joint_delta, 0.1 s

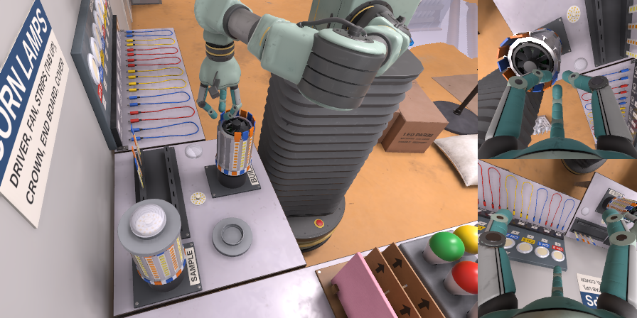R joints 128 4 -102 54 -103 133 92, 522 -22 1239, 0 0 -100, 0 100 0, 142, tips 0 -82 147, 71 41 147, -71 41 147. L joints 114 53 -108 119 -109 105 49, 415 267 998, -3 4 -100, 94 33 -2, 19, tips 0 18 147, 15 -9 146, -15 -8 146. Torso joints 341. Base. Camera 450 822 1449, -11 -66 -75, -99 9 7

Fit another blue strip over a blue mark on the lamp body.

L520485504468515521467501t500500500i500501500m500500500 B500500500
